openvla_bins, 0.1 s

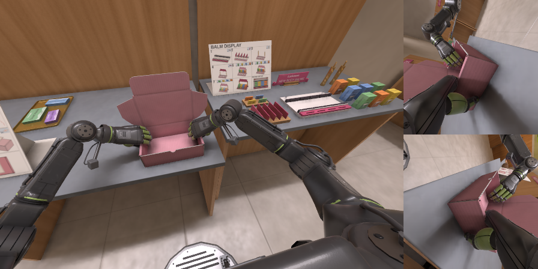R -7 5 671, -6 22 97, -95 30 -13, 3, tips 21 50 122, 21 68 124, 4 67 124, -13 65 121, -28 66 109. L -261 40 634, 2 25 97, -99 14 -2, 3, tips 28 -51 122, 20 -69 124, 3 -68 125, -13 -68 122, -27 -70 109. Base. Camera 1356, 0 -70 -71

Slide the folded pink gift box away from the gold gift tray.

128 128 128 128 128 128 1 128 128 128 128 128 128 128 128 128 128 128 128 128 128 128 128 128 128 128 128 128 0 128 128 128 128 128 128 128 128 128 128 128 128 128 128 128 128 128 128
